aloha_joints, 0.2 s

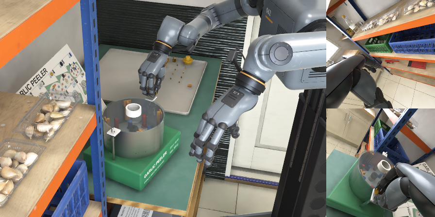R joints 21 56 -38 133 44 -64 22, 485 -97 207, 4 3 -100, 73 68 5, 6, tips 17 33 123, 24 55 124, 6 57 125, -14 43 57. L joints 65 134 -65 123 -88 55 -134, 427 431 384, -1 -1 -100, -87 -50 1, 96, tips 17 13 122, 29 -106 123, 6 -107 125, -18 -107 121. Torso joints 741. Base. Camera 690 1153 958, -16 -83 -54, -98 17 3
[1.131, 2.340, -1.136, 2.143, -1.530, 0.967, -2.346, 1.00, 0.017, 0.013, 0.122, 0.029, -0.106, 0.123, 0.006, -0.107, 0.125, -0.018, -0.107, 0.121, 0.371, 0.985, -0.665, 2.323, 0.772, -1.110, 0.381, 0.07, 0.017, 0.033, 0.123, 0.024, 0.055, 0.124, 0.006, 0.057, 0.125, -0.014, 0.043, 0.057, 0.741, 0.000, 0.000, 0.000]

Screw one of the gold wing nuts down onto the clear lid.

[1.130, 2.338, -1.137, 2.141, -1.531, 0.967, -2.346, 1.00, 0.017, 0.013, 0.122, 0.029, -0.106, 0.123, 0.006, -0.107, 0.125, -0.018, -0.107, 0.121, 0.367, 0.979, -0.671, 2.319, 0.755, -1.107, 0.389, 0.00, 0.019, 0.051, 0.117, 0.024, 0.048, 0.121, 0.006, 0.045, 0.119, -0.013, 0.043, 0.057, 0.741, 0.000, 0.000, 0.000]
